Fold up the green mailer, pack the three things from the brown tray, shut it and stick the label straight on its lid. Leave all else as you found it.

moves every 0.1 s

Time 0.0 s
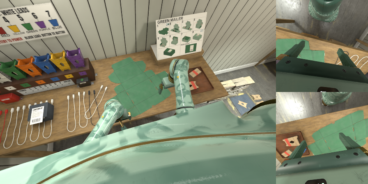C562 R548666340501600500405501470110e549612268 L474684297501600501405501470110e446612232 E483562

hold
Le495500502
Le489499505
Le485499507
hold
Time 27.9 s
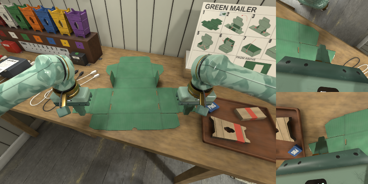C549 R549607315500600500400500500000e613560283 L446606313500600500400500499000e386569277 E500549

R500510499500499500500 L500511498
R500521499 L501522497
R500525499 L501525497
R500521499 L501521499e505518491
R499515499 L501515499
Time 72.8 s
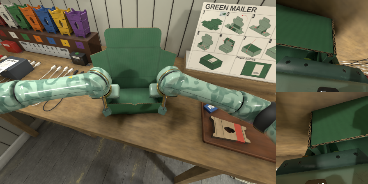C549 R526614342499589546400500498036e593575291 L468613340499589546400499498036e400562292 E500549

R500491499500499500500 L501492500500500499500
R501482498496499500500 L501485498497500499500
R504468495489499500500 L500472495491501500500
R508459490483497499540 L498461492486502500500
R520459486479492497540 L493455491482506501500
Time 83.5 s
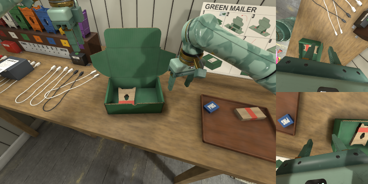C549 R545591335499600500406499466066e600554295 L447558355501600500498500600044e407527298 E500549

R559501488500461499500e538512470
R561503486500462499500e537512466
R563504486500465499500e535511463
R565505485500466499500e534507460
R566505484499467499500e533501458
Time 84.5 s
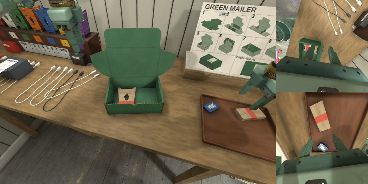C549 R610596320499600500498500400066e631560256 L447558355501600500498500600044e407527299 E500549

R543513489500485499500
R529512492500493499500
R518510495500498499500
hold
hold
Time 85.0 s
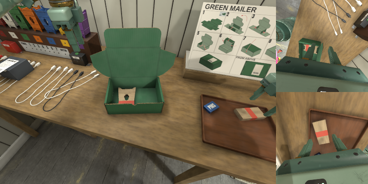C549 R621601318500600500508500400066e633562248 L447558355501600500498500600044e407527299 E500549

R500500499
hold
hold
R500506500
R499513500
R500524500
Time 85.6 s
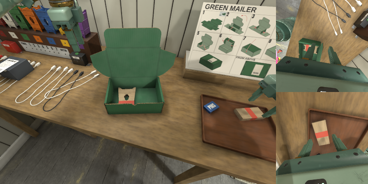C549 R621604318500600500508500400066e633563248 L447558355501600500498500600044e407527299 E500549

R500530499
R499527499
R499518500e495514498
R500509500e496509499
hold
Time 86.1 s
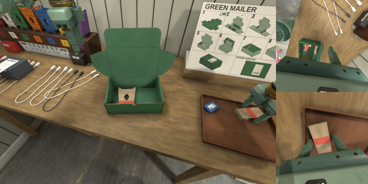C549 R621615318500600500508500400066e630570247 L447558355501600500498500600044e407527298 E500549

hold
R500499499500500500477
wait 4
R500500500500500500492
hold
hold
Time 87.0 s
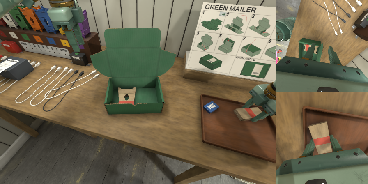C549 R621615318500600500508500400049e630570247 L447558355501600500498500600044e407527299 E500549

R499494499
R498487499500501500500
R492479501500504500500
R484474504500509500500
R469474508500518500500
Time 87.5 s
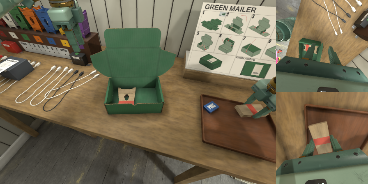C549 R619609318500600500503500400049e631566249 L447558355501600500498500600044e407527299 E500549

R455477510500527500500
R445481513500533501500
R439484514500537501500e485498537
R437485515500539501500e480497542
R436485515500539501500e477492543
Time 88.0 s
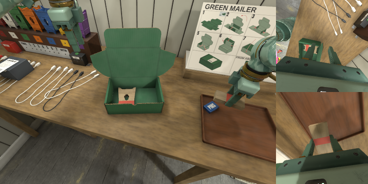C549 R589598325501600500444500417049e626562266 L447558355501600500498500600044e407527299 E500549

R436485515500539501500e474487544
R436485514500539501500e471485543
R437487514500536501500e466485542
R436489513500531501500e462486539
R435492512500526501500e458488537
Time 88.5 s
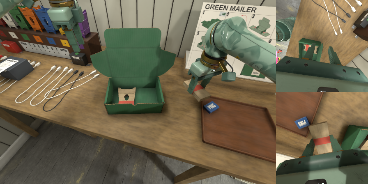C549 R556592333501600500405500468049e609555288 L447558355501600500498500600044e407527298 E500549

R434494511500521501500e454490534
R434498511500516501500e450493530
R435500511501512501500e447496525
R439503509501508501500e448499519
R446505507501505501500e452502514
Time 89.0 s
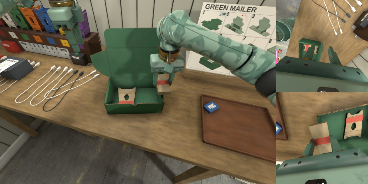C549 R523591339501600500400501495049e583550303 L447558355501600500498500600044e407527299 E500549

R460505505
R474503504
R487501502
hold
hold
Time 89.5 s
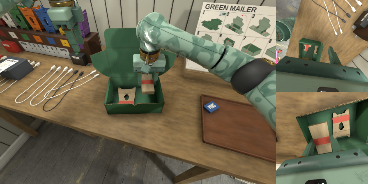C549 R510592341500600500400500497049e572551306 L447558355501600500498500600044e407527299 E500549

hold
R500507500
R499517500
R499530500
R499539501
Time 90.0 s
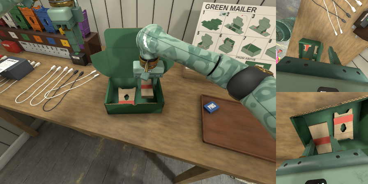C549 R510602341500600500400500497049e571556305 L447558355501600500498500600044e407527299 E500549

R499540500e496530492
R500535500
R500525499
R500515499500500500511
hold
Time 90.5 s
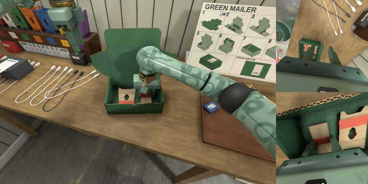C549 R510616341500600499400500497060e570567302 L447558355501600500498500600044e407527299 E500549

hold
hold
hold
R500500500
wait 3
R500491499
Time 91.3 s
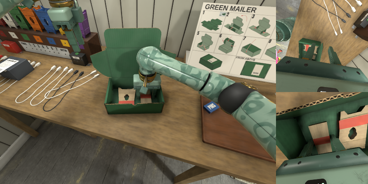C549 R510616341500600499400500497060e569567302 L447558355501600500498500600044e407527299 E500549

R500481499
R501466499
R504455497
R513453496
R524460494500500500497e524476501
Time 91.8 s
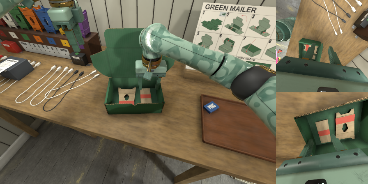C549 R514597341500600500400500497059e574555304 L447558355501600500498500600044e407527299 E500549

R540475493500498500500e537487494
R552488492499495500500e546497487
R556496492499487500500e546503483
R554499493499477500500e541508480
R549501494500466499500e534512480
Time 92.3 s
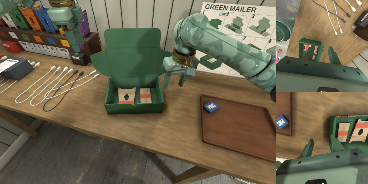C549 R539592337499600500404499473057e595554298 L447558355501600500498500600044e407527299 E500549

R545501494500458499500e528514481
R541502494500454499500
R538503493500453499500e523509481
R534505491500453499500e522506480
R531506489500453499500e521506480
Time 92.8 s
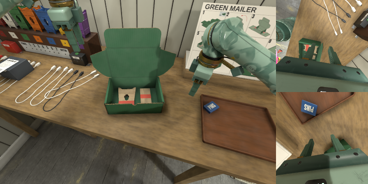C549 R558593334499600500448500414057e609560287 L447558355501600500498500600044e407527299 E500549

R530507488500452499500e519508480
R530508488500452500500e519507479
R529508488500455500500
R529509488500459499500e517506477
R528512489500468499500e515507477
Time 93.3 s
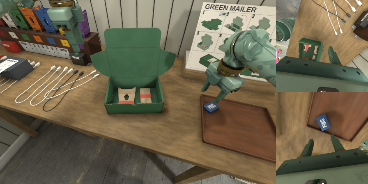C549 R575598327500600500534500406057e618564276 L447558355501600500498500600044e407527299 E500549

R525514490500478500500
R519513492500489500500
R513509495500496500500
R506505497
hold
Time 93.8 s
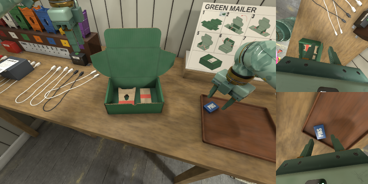C549 R582603324499600500548500412057e622568268 L447558355501600500498500600044e407527299 E500549

hold
hold
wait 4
R502506502500500500496
R504514505500501500500
R505524506
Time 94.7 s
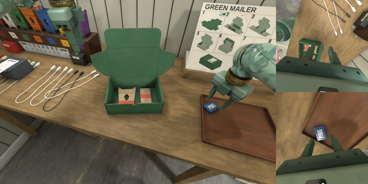C549 R583606325500600500547500412053e622569268 L447558355501600500498500600044e407527299 E500549

R505529505
R504525503
R502516501
R500507500
R499502499
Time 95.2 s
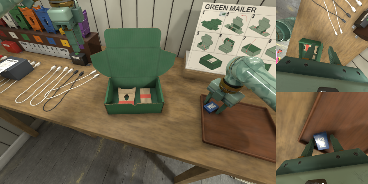C549 R585616327500600499547500412053e619576266 L447558355501600500498500600044e407527299 E500549

hold
R500499499500501500480
hold
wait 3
R500500500500500500493
R500500500500500500504
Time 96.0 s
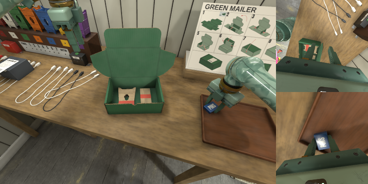C549 R584616327500600499546500411039e619576266 L447558355501600500498500600044e407527299 E500549

hold
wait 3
R500494499
R500488500
R497480501501504499500e502491506
R494475501500510500500
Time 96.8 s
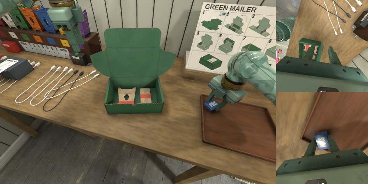C549 R583610327500600500542500409039e620573267 L447558355501600500498500600044e407527299 E500549

R488474503500519500500
R482477506499528500500
R477481507499537500500
R475484508500543500500
R474485508500545501500e490485520
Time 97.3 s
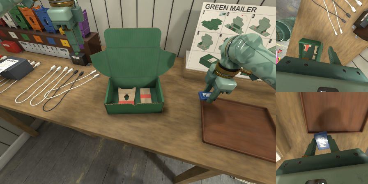C549 R573600331501600500482500402039e618563276 L447558355501600500498500600044e407527298 E500549

R473485508500546501500e488486520
R474485508500547500500e487483520
R473485508500546500500
R472486507500543500500
R469487507500540501500
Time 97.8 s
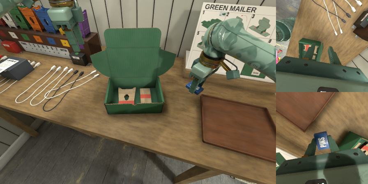C549 R559593335501600500416500446039e611554287 L447558355501600500498500600044e407527299 E500549

R463490506500535501500
R455492505500530500500
R446495504500524500500e463491525
R440497504501520500500e456495525
R438499503501515500500
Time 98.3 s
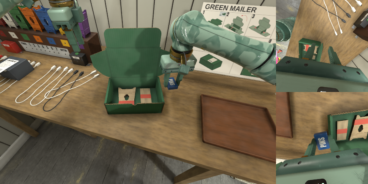C549 R532590338501600500400501490039e594547299 L447558355501600500498500600044e407527298 E500549

R437500503501510501500
R437502502500505501500
R438503502500502501500
R442504502e447504507
R448503501501500501500e451505503
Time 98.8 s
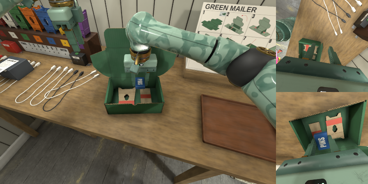C549 R500592340501600499400501498039e566545307 L447558355501600500498500600044e407527298 E500549

R462502500
R476501500
R489501500
hold
hold
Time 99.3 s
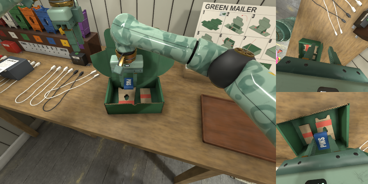C549 R491593340500600500400500498039e554545307 L447558355501600500498500600044e407527298 E500549

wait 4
R501499500
hold
hold
hold
R501506499
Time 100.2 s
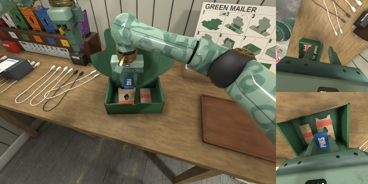C549 R491592340500600500400500498039e555545307 L447558355501600500498500600044e407527298 E500549

R501514499
R501525499
R501533499
R501535499501500500500
R501530500
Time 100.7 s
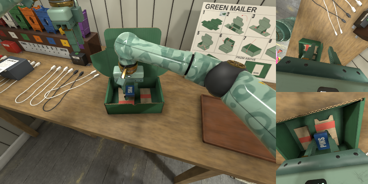C549 R492606340500600500400500498039e555554306 L447558355501600500498500600044e407527298 E500549

R500520500
R500512499500500500512
hold
hold
hold
hold
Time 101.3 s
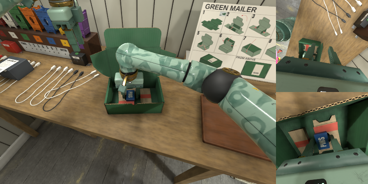C549 R492612340500600500400500498051e555558305 L447558355501600500498500600044e407527298 E500549

R500500500
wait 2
R500499499
R500498499
R500491499
R501482499
R502468499500499500500
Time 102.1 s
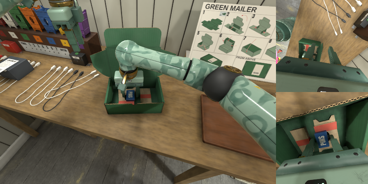C549 R492609340500600500400500498051e555555305 L447558355501600500498500600044e407527298 E500549

R505456498500496500489
R516452498500489500500
R529454498500481500500e527479502
R543461499500471500500e538487499
R554468499500464500500e545493496
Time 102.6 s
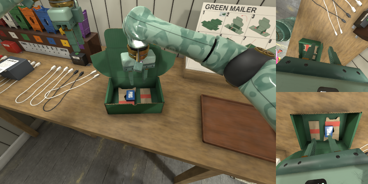C549 R503587339500600501404500471040e567544307 L447558355501600500498500600044e407527299 E500549

R560472499499459500500e549496493
R561474499499457499500e546496490
R557473502499457499500e540488489
R551471508500458499500e533479489 L500499499500500501496
R536469518500458499500e515474494 L504501500
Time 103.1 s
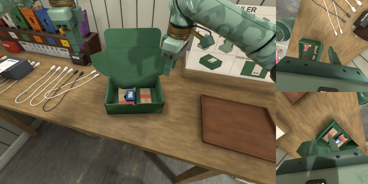C549 R533572341499600501450500413040e590539302 L447558355500600500498500600040e407527299 E500549

R522468529500460499500e495472501 L509502502
R507473537500467499500e477477507 L515504505500501500500
R498481538500475499500e467483509 L519505506
R496491529500485500500e472491507 L518504505
R497497519501494500500 L513503502
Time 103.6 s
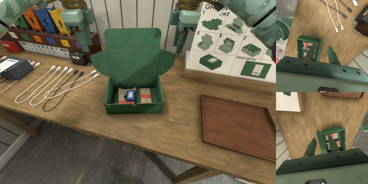C549 R537560357499600499501499400040e580529304 L454560357500600500499500600040e414528301 E500549

R498500509 L506501500
hold
R499500500501500500500
R500500499
hold
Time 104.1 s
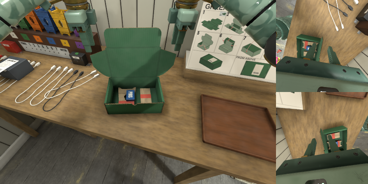C549 R537560360500600500502500400040e577529305 L456560357500600500499500600040e415528302 E500549

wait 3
L500499499
hold
hold
R500504500 L500503499
R500509500499500500500 L500508499499500500500
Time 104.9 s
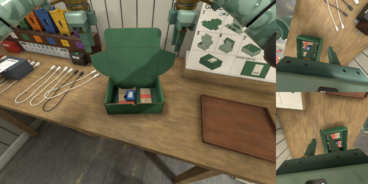C549 R537562360499600500502500400040e577530305 L456561357500600500499500600040e414528302 E500549

R500516501498500500500 L500516500498500500500
R500520502498500499500 L501520501498500500500
R500519501 L501518501498500500500
R500513500499500500460 L500512500499500500460
hold
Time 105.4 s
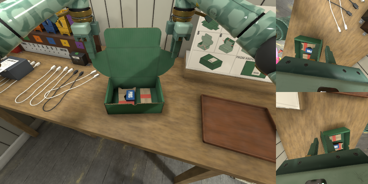C549 R537570360500600496502496400010e577535305 L456569358500600497499503600007e415533302 E500549

R500501499 L500501499
hold
R500499499500501500500 L501499498500498500500
R500499494500509500500 L501499494500490500500
R499499488501520499500 L502499489501480500500
